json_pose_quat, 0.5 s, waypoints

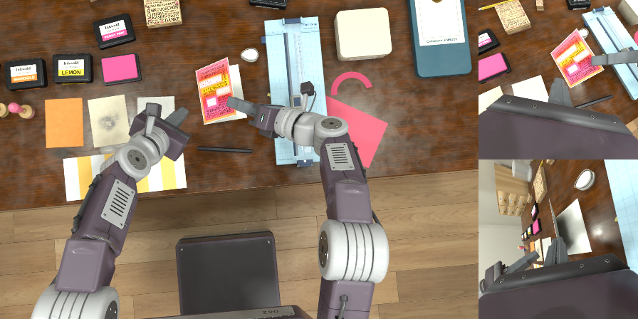R 631 -76 69, 44 71 -55, 6 -64 -77, 0. L 610 48 85, 48 -29 -83, -57 -82 -5, 0. Camera 451 -67 943, 5 -1 -100, -9 -100 1
{"right": {"position": [0.631, -0.076, 0.069], "rotation": [0.420, -0.878, 0.070, -0.219], "gripper": 0.000}, "left": {"position": [0.610, 0.048, 0.085], "rotation": [0.066, 0.909, -0.295, 0.287], "gripper": 0.000}}

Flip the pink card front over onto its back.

{"right": {"position": [0.631, -0.071, 0.074], "rotation": [0.393, -0.889, 0.060, -0.225]}, "left": {"position": [0.600, 0.066, 0.094], "rotation": [0.066, 0.909, -0.295, 0.286]}}
